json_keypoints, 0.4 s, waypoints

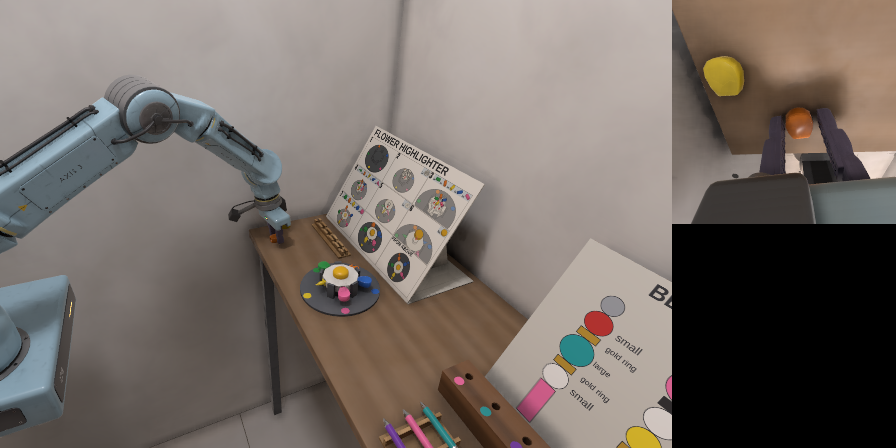R 660 234 17, 12 2 -99, 16 -99 0, 31. Base. Camera 403 -667 596, 38 77 -51, 90 -43 3
{"arm": {"points": [646.4, 231.7, 136.5, 656.3, 259.0, 17.3, 664.6, 208.3, 17.4]}, "base": [0.0, 0.0, 0.000]}

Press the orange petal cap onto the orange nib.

{"arm": {"points": [646.8, 230.0, 133.6, 657.7, 251.5, 14.4, 664.1, 212.6, 14.5]}}
